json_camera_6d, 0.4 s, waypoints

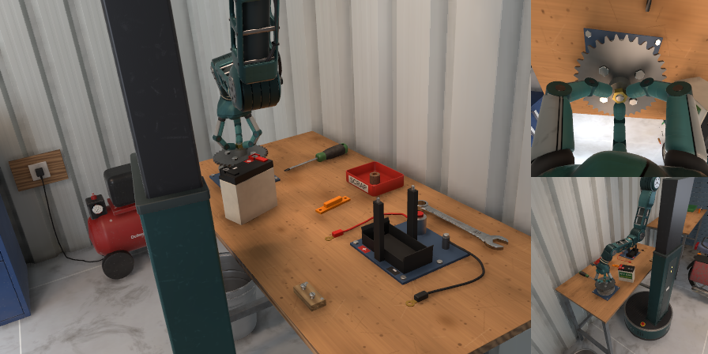R -70 -80 1355, 11 90 42, 4 42 -91, 23, tips 0 -20 137, 17 10 136, -17 10 136. Base. Camera 573, -11 -90 -41
{"arm": {"position": [-0.070, -0.080, 1.355], "rotation": [0.993, -0.115, -0.012, 0.037, 0.417, -0.908], "gripper": 0.023, "thumb": [0.000, -0.020, 0.137], "index": [0.017, 0.010, 0.136], "middle": [-0.017, 0.010, 0.136]}, "base": [0.000, 0.000, 0.000]}

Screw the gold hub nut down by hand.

{"arm": {"position": [-0.069, -0.079, 1.355], "rotation": [0.994, -0.108, -0.027, 0.020, 0.410, -0.912], "gripper": 0.016, "thumb": [0.000, -0.015, 0.137], "index": [0.013, 0.007, 0.137], "middle": [-0.013, 0.007, 0.137]}, "base": [0.000, 0.000, 0.000]}
